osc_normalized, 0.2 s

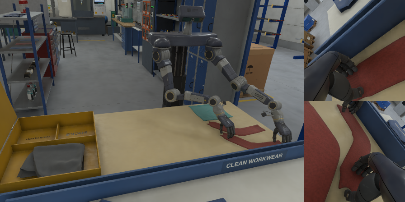R 528 124 16, 0 1 -100, 86 50 0, 48, tips 15 16 124, 21 78 126, 4 78 125, -13 78 121, -27 81 109. L 701 389 19, 0 0 -100, -100 -1 0, 38, tips 15 -20 125, 21 -73 125, 4 -73 125, -12 -74 122, -28 -76 109. Base. Camera 1589 -740 809, -87 28 -41, 28 96 4

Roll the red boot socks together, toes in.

[-0.005, 0.002, -0.019, 0.000, 0.000, 0.000, 0.01, 0.000, 0.000, 0.000, 0.000, 0.000, 0.000, 0.000, 0.000, 0.000, 0.000, 0.000, 0.000, 0.000, 0.000, 0.000, -0.001, 0.000, -0.003, 0.000, 0.000, 0.000, 0.20, 0.000, 0.000, 0.000, 0.000, 0.000, 0.000, 0.000, 0.000, 0.000, 0.000, 0.000, 0.000, 0.000, 0.000, 0.000, 0.000, 0.000, 0.000]
